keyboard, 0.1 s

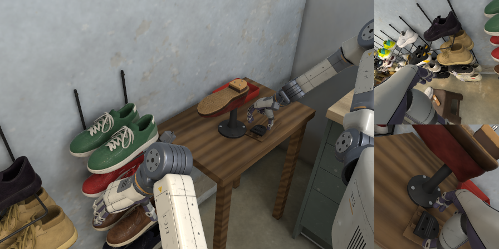R 286 857 1088, -1 100 0, -77 -1 64, 65, tips 15 6 124, 24 87 125, 7 87 125, -10 41 66, -22 40 59. L -141 649 489, 0 100 0, 99 0 -12, 96, tips 15 12 123, 21 -106 124, 4 -106 125, -13 -107 122, -28 -104 102. Base. Camera 917, -1 62 78, 100 1 0

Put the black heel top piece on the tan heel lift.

R> d1 f9 w1
